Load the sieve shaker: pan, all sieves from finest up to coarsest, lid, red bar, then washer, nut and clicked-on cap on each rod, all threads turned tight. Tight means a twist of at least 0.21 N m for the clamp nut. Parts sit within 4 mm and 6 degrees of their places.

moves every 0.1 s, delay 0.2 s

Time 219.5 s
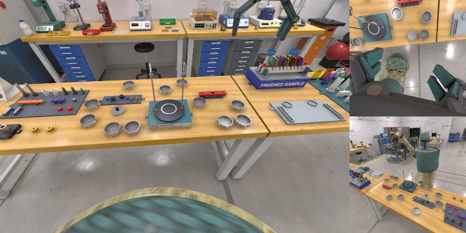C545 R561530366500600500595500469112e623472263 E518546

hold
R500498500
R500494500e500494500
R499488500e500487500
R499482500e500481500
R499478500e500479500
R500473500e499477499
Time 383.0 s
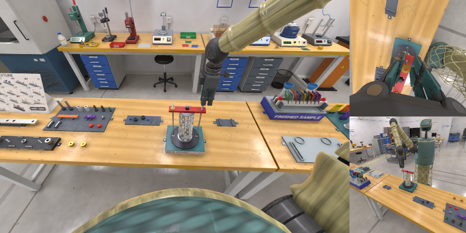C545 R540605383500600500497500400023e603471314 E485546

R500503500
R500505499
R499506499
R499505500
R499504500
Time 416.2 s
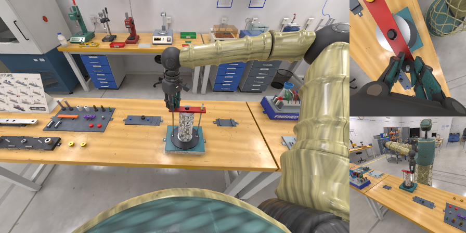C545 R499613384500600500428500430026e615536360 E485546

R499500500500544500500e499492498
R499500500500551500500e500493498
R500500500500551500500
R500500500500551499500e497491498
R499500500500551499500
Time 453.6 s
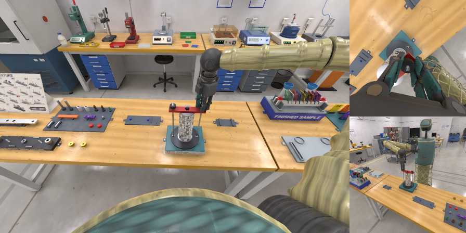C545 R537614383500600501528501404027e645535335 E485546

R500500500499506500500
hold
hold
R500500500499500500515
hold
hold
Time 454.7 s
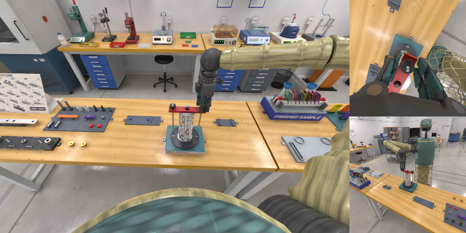C545 R537614383500600500520500402042e645534335 E485546

R499499500500448500500
R499500499500448500500e503507501
R499499500500449501500
R500500500500449501500
R500500500500448500500e501506501
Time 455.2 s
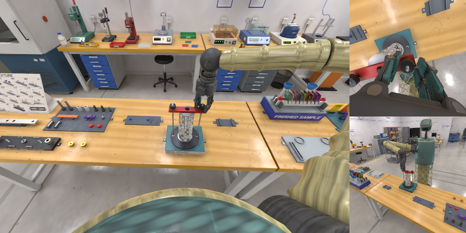C545 R537614383500600500591500458042e646538336 E485546

R499500499500448500500
R499500500500449500500
R499499500500449500500e502506501
R500499499500449500500
R500500499500449501500
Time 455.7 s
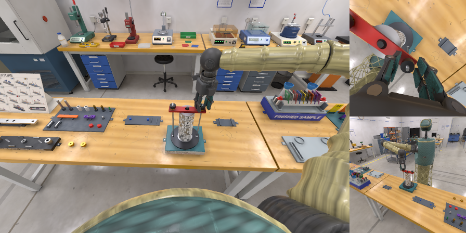C545 R537614383500600500586500550042e646540336 E485546

R499500500500448501500e503505500
R499500500501448500500
R499500500501449500500
R499500499500448500500e501505501
R500499499500448500500
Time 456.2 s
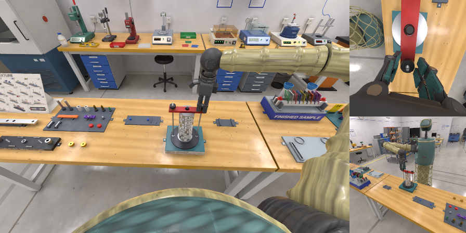C545 R537614383500600500508500600042e647542336 E485546

R500500500500448500500e501506501
R499500500500449500500
R499500500500449500500
R499499500500449501500e501504500
R500499499500449501500
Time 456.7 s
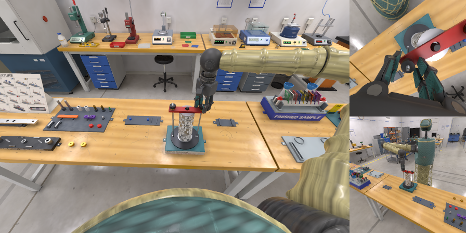C545 R537614383500600500423500564042e647545337 E485546

R500500499500448500500e501506501
R500500500500448500500
R499500500500449500500
R499499500500454501500e501504500
R499499499500472500500
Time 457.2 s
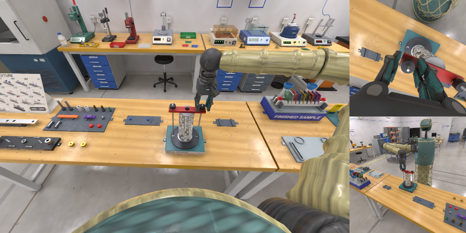C545 R537614383500600500404500474042e647547337 E485546

R500500499500490500500
hold
R499500500500500500473
hold
hold
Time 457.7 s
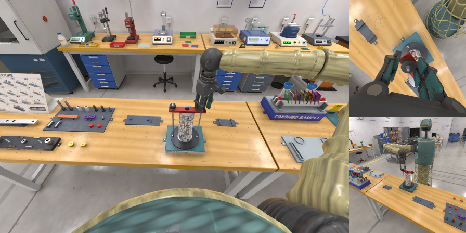C545 R537614383500600500418500442042e647548337 E485546

hold
R500500500500505500500
R500500500500524500500
R500500500500542500500e500498499
R500500500500550500500
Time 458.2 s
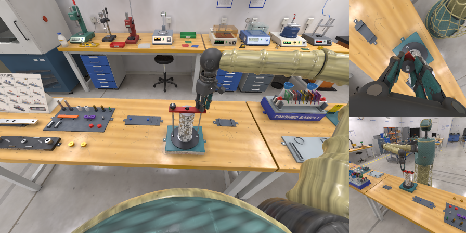C545 R537614383500600500414500448026e647547337 E485546

R500500500500551499500e500499500
R500500500500551499500
R500500500500552499500
R500500500500552499500e499495500
R500500500500552499500
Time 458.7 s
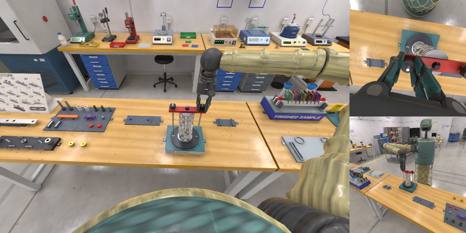C545 R537614383499600500407499537026e647545337 E485546

R500500500499551499500
R500500500499551499500e498497501
R500500500499552499500
R500500500499552499500
R500500500499552499500e497495501
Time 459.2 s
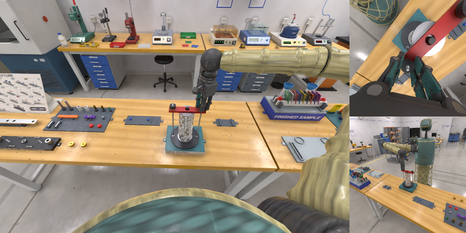C545 R537614383499600501477499597026e647544336 E485546

R500500500499551499500
R500500500499551500500e497497501
R500500500499552500500
R500500500499552500500e498495500
R500500500499551500500
